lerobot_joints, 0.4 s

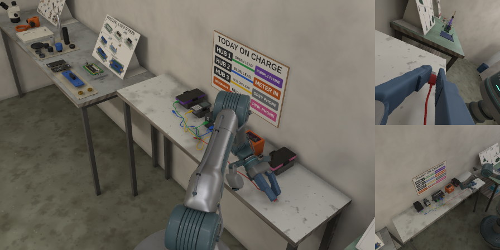R joints -49 63 88 -46 84 -31, 470 230 915, 18 -89 -43, -96 -26 13, 14. Torso joints 255. Base. Camera -243 -603 2024, 31 74 -59, 93 -38 1
{"j1.pos": -48.7, "j2.pos": 62.7, "j3.pos": 88.2, "j4.pos": -46.4, "j5.pos": 83.6, "j6.pos": -31.3, "grip.pos": 16, "t1.pos": 254.8, "forward.pos": 0.0, "left.pos": 0.0, "turn_left.pos": 0.0}

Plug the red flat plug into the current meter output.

{"j1.pos": -48.2, "j2.pos": 60.8, "j3.pos": 93.4, "j4.pos": -51.5, "j5.pos": 79.6, "j6.pos": -30.6, "grip.pos": 8, "t1.pos": 254.7, "forward.pos": 0.0, "left.pos": -0.2, "turn_left.pos": 0.0}
